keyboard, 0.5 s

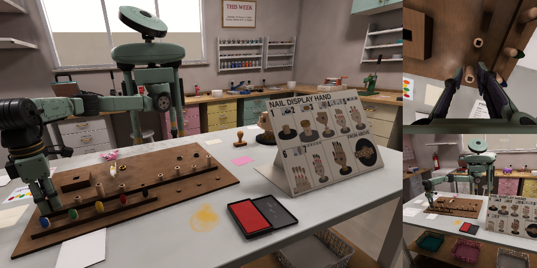R -428 322 417, -1 100 3, 63 3 -78, 30. Base. Camera 378, -2 34 94, 100 6 0

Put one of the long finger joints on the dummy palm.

> x30
